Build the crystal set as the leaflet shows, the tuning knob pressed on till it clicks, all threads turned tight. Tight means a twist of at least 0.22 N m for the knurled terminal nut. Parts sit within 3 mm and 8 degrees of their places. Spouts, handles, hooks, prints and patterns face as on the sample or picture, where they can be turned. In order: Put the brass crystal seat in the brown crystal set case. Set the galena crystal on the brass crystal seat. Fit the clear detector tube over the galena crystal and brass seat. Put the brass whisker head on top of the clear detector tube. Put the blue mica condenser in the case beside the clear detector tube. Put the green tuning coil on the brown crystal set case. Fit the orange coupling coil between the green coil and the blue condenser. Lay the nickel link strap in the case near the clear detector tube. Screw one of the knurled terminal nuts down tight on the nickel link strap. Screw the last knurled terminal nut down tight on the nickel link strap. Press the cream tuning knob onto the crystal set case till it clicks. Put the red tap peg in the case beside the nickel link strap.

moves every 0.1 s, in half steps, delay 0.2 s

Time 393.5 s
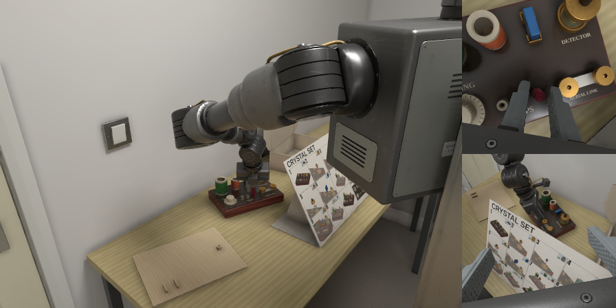C524 R602577524416554501492486599110e712564501 L519660527503592538600500494023e478573457

hold
L500496500
L500490500
L498478499
L500466497500500500505
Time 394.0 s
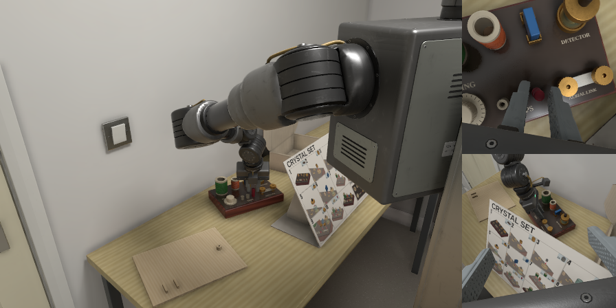C524 R602577524416554501492486599110e712564501 L519659527503592538600500494023e478572457

L500452493e485470504
L500442487500500500515
L498434479
L497430470499500502512
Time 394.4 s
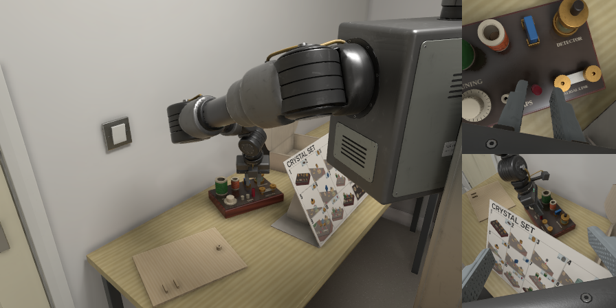C524 R602577524416554501492486599110e712564501 L519650526503592538600500494038e475567458

L499428464
L497428463500500500508
L498440466
L497450470
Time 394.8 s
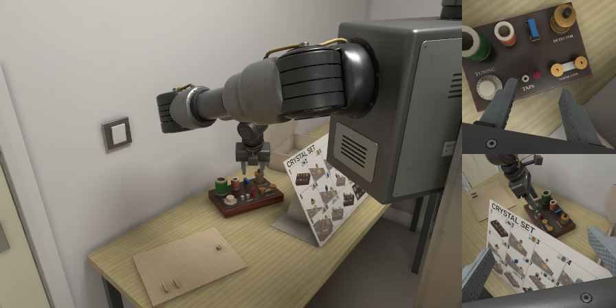C524 R602577524416554501492486599110e712564501 L519637520502592538600500494057e471561457

L498466479
L500478487
hold
L501498498500500500503
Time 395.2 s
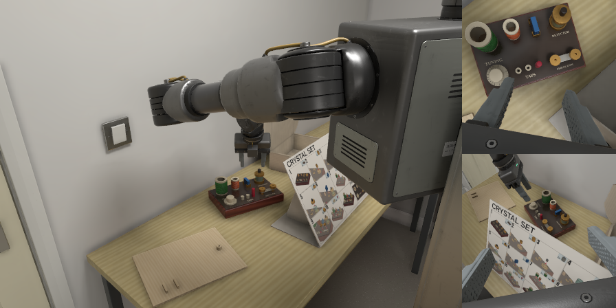C524 R602577524416554501492486599110e712564501 L518628515502592539600500494058e467556455

hold
hold
hold
hold
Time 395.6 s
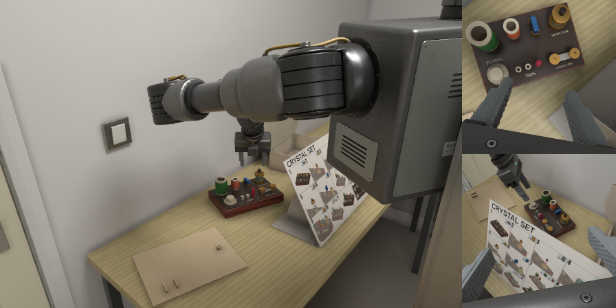C524 R602577524416554501492486599110e712564501 L518627514502592539600500494061e466555455

hold
hold
hold
hold
